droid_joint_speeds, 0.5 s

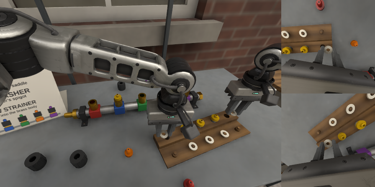R joints 98 75 -101 107 -89 86 -142, 400 -371 904, 0 0 -100, 12 99 0, 25. L joints 103 -4 -103 95 -79 76 -86, 334 -96 903, 1 0 -100, 2 100 0, 25. Torso joints 366. Base. Camera 124 -7 1248, 76 -6 -65, -8 -100 0

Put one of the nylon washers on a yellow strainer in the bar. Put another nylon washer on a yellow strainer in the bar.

[0.08, -0.58, 0.13, -0.41, 0.15, 0.16, 0.03, 0.80, 0.11, 0.45, 0.05, -0.18, 0.15, 0.21, -0.60, 0.79, -0.004, 0.000, 0.000, 0.000]
